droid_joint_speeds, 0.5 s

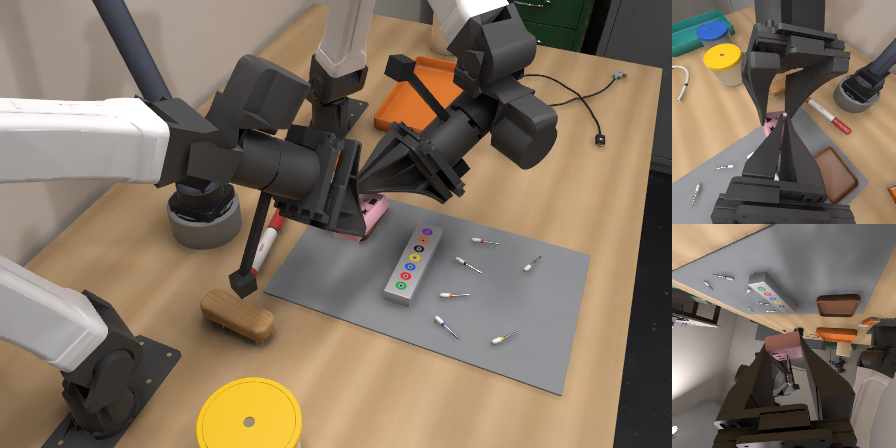R joints 63 -27 141 13 96 -19, 231 -32 114, 45 66 -61, -89 32 -31, 39. L joints 31 15 105 64 33 71, 234 -1 157, -48 -69 -54, -73 65 -19, 5. Camera 443 -536 625, -30 67 -68, 91 41 0

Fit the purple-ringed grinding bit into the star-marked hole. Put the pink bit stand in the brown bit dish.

[0.00, 0.00, 0.00, 0.01, 0.00, 0.00, 0.61, 0.06, -0.08, 0.00, -0.06, 0.17, 0.17, 1.00]
